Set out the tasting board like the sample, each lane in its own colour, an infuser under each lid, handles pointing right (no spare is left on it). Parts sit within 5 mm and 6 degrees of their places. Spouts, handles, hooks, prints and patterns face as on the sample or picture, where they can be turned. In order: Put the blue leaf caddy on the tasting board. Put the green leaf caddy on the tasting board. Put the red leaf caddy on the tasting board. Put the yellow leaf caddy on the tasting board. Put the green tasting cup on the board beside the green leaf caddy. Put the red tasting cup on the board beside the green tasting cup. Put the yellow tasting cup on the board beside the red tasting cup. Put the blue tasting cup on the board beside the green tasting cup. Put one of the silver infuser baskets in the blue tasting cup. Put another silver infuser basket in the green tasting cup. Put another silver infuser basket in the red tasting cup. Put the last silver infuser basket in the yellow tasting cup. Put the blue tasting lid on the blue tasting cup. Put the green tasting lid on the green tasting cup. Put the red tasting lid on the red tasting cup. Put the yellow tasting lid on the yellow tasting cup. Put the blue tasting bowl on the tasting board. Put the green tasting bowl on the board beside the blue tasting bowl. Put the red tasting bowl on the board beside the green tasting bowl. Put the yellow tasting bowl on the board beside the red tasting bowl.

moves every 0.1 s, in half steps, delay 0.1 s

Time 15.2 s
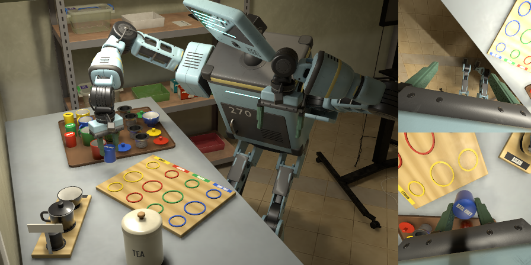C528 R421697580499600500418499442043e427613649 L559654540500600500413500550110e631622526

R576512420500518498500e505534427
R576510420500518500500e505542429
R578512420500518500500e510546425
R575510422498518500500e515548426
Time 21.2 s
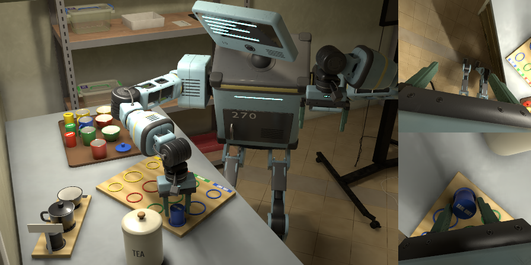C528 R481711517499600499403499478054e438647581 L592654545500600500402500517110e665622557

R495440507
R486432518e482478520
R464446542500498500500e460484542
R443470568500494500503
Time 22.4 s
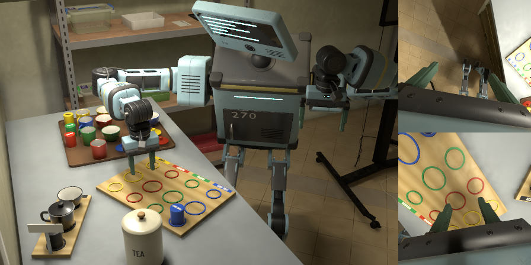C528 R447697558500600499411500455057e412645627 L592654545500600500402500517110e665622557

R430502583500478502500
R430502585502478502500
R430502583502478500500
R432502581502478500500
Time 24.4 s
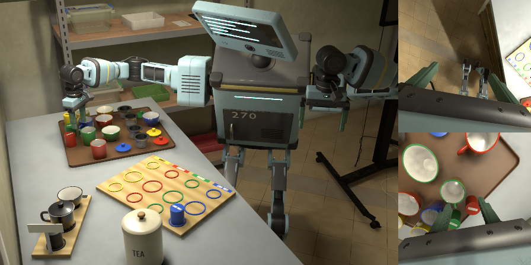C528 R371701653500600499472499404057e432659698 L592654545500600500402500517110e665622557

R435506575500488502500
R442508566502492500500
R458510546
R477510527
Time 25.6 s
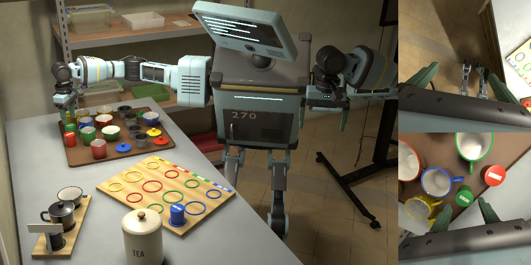C528 R360709666500600499478499403057e431659696 L592654545500600500402500517110e665622557

R502548500
R500536500
R500522500
R500510498
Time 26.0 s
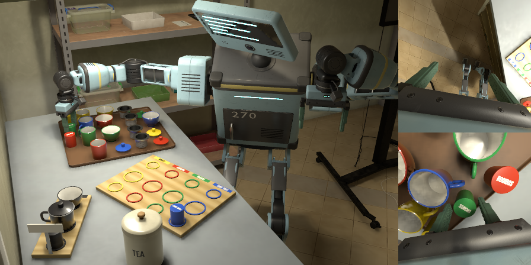C528 R360716666500600499478499402057e431662697 L592654545500600500402500517110e665622557

hold
R500500500
hold
R500500500500500500481
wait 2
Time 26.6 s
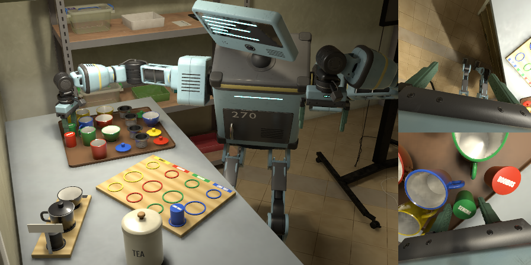C528 R360716666500600499478499402043e431662696 L592654545500600500402500517110e665622557

hold
hold
R500500500500500500492
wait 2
R500480500500500500490
R500454500
R504426496
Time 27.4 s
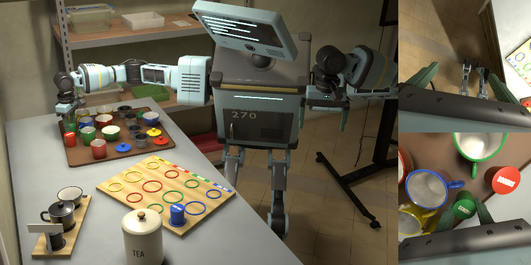C528 R360714666500600499478499403043e431661697 L592654545500600500402500517110e665622557

R509410489
R521424472500502500500
R537448452502504500500
R553472432500510500500
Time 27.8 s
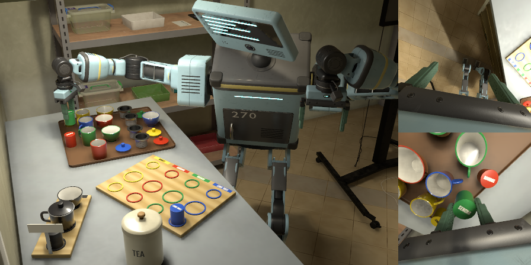C528 R364697662500600499477499403043e431657697 L592654545500600500402500517110e665622557

R566486417500516500500e502504504
R569496411500518498500e498502496
R569500411500520498500e491502489
R569500411498524498500
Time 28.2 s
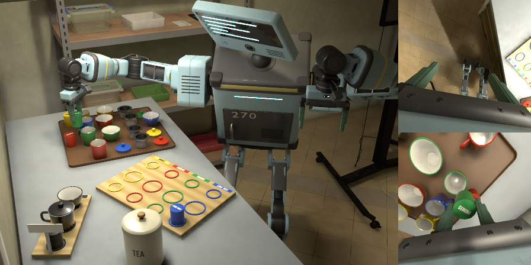C528 R379694641499600500464500407043e431657696 L592654545500600500402500517110e665622557

R571500410498526498500
R571500410498526498500
R569502411500526498500
R569502411500528498500
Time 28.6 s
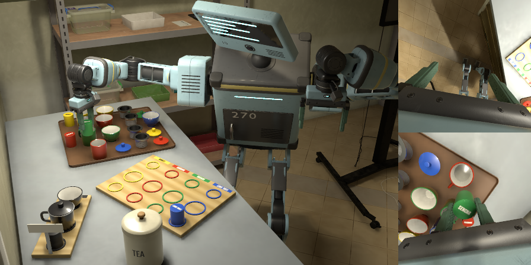C528 R394694622500600500447500415043e426658690 L592654545500600500402500517110e665622557

R569502411500530500500
R570506413500530500500e466482445
R570508413498530498500
R568512413498530498500
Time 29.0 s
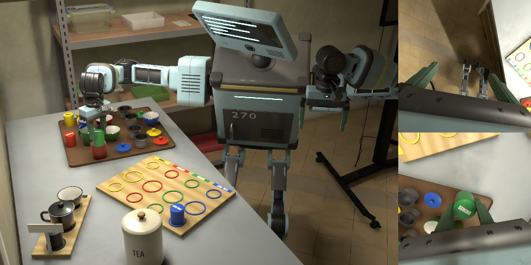C528 R407695605500600500432500427043e418655678 L592654545500600500402500517110e665622557

R568514413500530500500
R568516413500530500500
R568516413498530498500
R568516413498530498500
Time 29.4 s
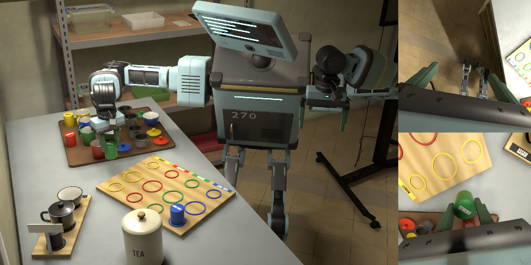C528 R423698583500600500416500446043e412652659 L592654545500600500402500517110e665622557

R570516413500528500500
R568516415500526500500
R568516415500526500500
R568516413498526498500
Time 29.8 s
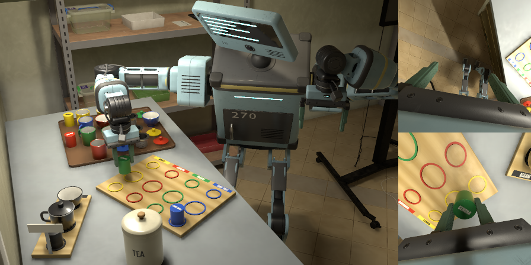C528 R436701567500600500407500462043e411648636 L592654545500600500402500517110e665622557

R568516413498524498500
R568516413500520500500
R566516415500518500500
R562516419500516500500
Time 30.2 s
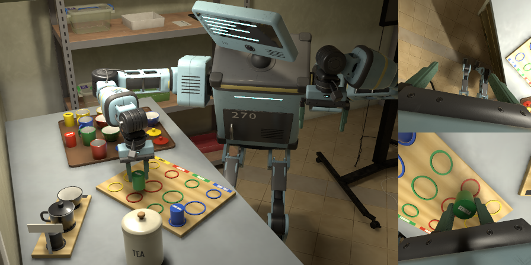C528 R451705547500600501402500478043e416645612 L592654545500600500402500517110e665622557

R555514428500510500500e538484420
R541510448498504500500
R525504467498502500500
R511502487
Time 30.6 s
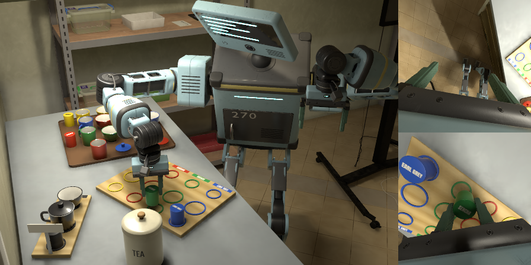C528 R462708533500600500401500485043e423643599 L592654545500600500402500517110e665622557

hold
hold
hold
hold
R498508500
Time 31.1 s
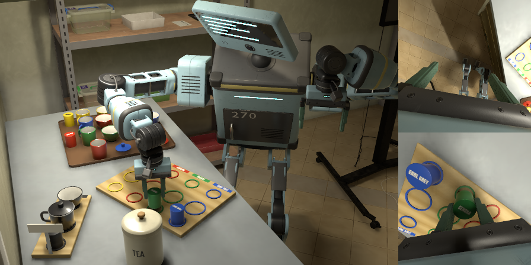C528 R462708533500600500401500485043e423643598 L592654545500600500402500517110e665622557

R498516500498498500500
R500518500
R500514500
R500510500
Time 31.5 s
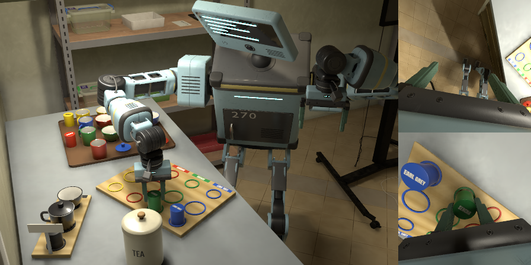C528 R462711533500600499401499484043e423644598 L592654545500600500402500517110e665622557

R500506500
hold
hold
hold
R500500500500500500511
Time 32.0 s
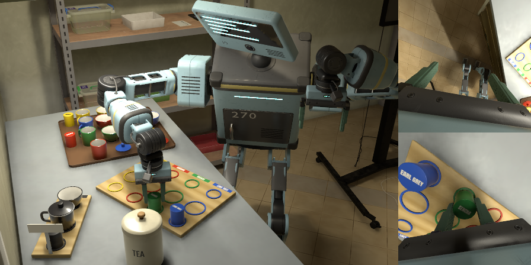C528 R462712533500600499401499484043e423644598 L592654545500600500402500517110e665622557

hold
hold
hold
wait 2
R500480500
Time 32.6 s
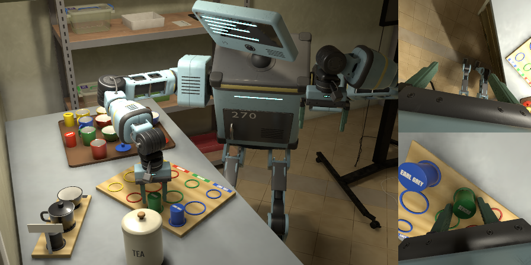C528 R462712533500600499401499484054e423644598 L592654545500600500402500517110e665622557

R500456500
R495436507
R485428516
R462444542500502500500e475490549
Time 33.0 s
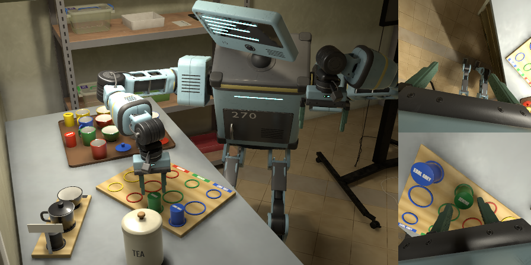C528 R460698535500600499401499484054e422639601 L592654545500600500402500517110e665622557

R440468566500506500503
R428490582502510500500
R426500584502510500500
R426506584502512500500
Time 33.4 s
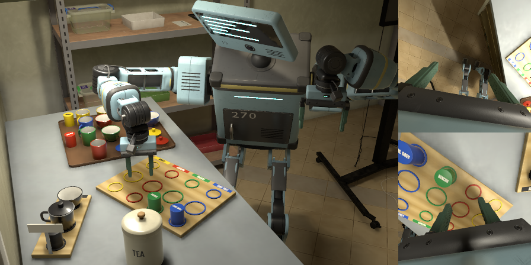C528 R446696551500600499400500490057e414641621 L592654545500600500402500517110e665622557

R426506584500514500500
R426506586500514502500
R426506586500514502500
R426504584500516500500
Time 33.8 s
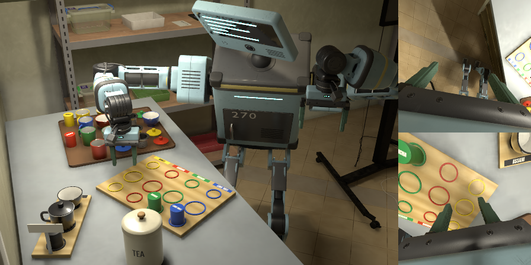C528 R429697572500600499400500502057e411648644 L592654545500600500402500517110e665622557

R426504584502516500500
R426504582502516500500e513534589
R426506582502516502500e518530583
R426506584500518502500e524528580
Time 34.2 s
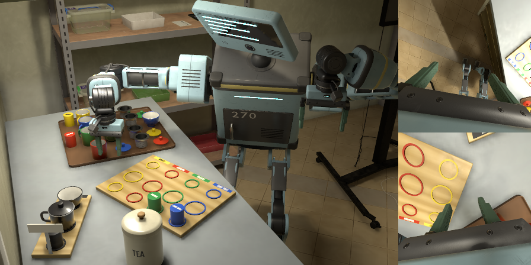C528 R415698587500600499401500513057e413655664 L592654545500600500402500517110e665622557

R426504586500518500500e528526578
R424504584500516500500e529522569
R426506584502516502500e528520559
R426506584502516502500e527518552
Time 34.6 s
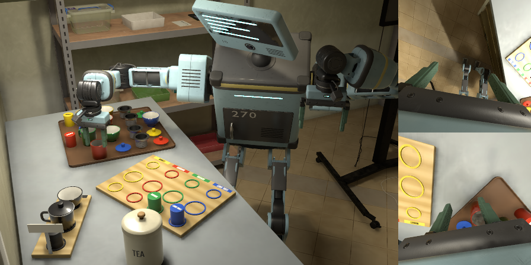C528 R399700606500600499403500525057e420661679 L592654545500600500402500517110e665622557

R426504584502516500500e524514542
R424504582500514500500e522508536
R424506584500514502500
R426506584500512502500
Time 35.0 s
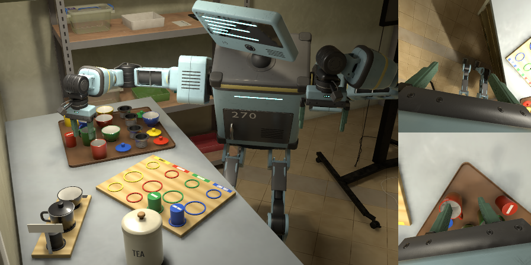C528 R381701627500600499407500537057e425663687 L592654545500600500402500517110e665622557

R428506582502510502500
R431506577502508502500
R439508569500506500500
R455510549500504500500
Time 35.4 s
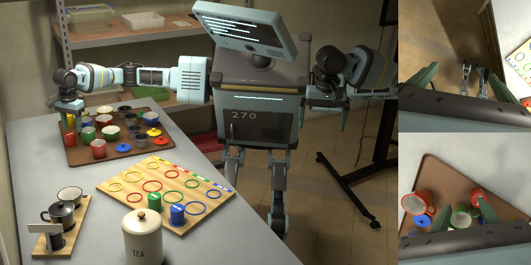C528 R367703643501600499409501542057e427663690 L592654545500600500402500517110e665622557

R475512527
R489508511
hold
hold
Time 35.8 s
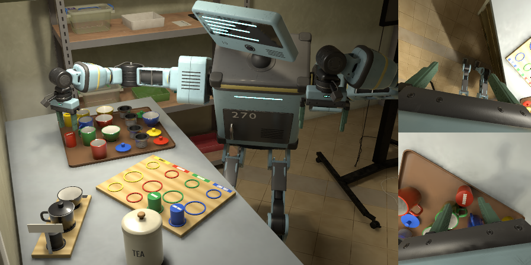C528 R365704646500600500409501542057e427663690 L592654545500600500402500517110e665622557

hold
R500518498
R502538498
R500546500e505502506
R500544500e505500506
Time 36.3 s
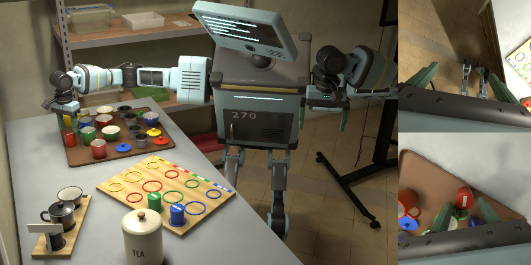C528 R365710645500600500409500542057e427664690 L592654545500600500402500517110e665622557

R500536502e502506502
R500524500
R500510500
hold
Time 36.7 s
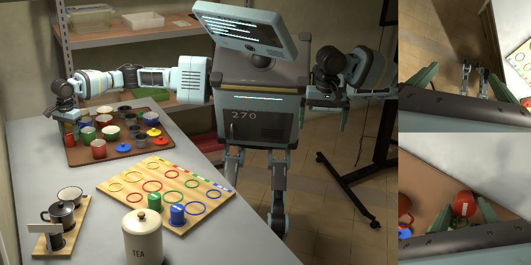C528 R365716646500600500409500542057e428665691 L592654545500600500402500517110e665622557

hold
R500500500500500500481
hold
hold
hold
